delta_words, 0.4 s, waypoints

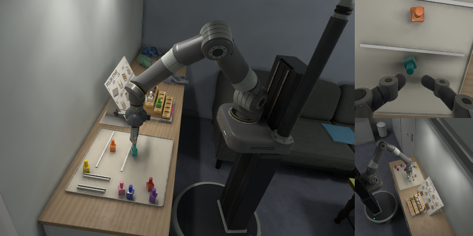R -100 787 938, 0 100 5, 3 -5 100, 24, tips 0 -25 176, 30 124 157, 0 22 178, -30 124 157. Base. Camera 1687, 8 57 82, 99 -13 0

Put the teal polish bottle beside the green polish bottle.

R left 2 down 8 near 5 ccw 1 close 1t500501500i500500500m500500500r500500500 B500500500
